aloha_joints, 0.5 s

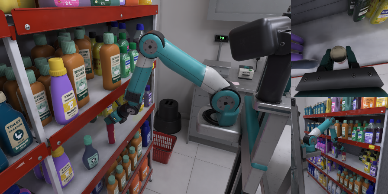R joints -11 51 119 14 -40 17, 758 -54 170, 78 -4 -63, -5 -100 0, 37. Torso joints 931. Camera 259 631 730, 35 -82 -46, -92 -40 1
[-0.185, 0.892, 2.074, 0.237, -0.692, 0.303, 0.39, 0.931]

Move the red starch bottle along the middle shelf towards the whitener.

[-0.334, 0.939, 2.019, 0.365, -0.649, 0.468, 0.30, 0.931]
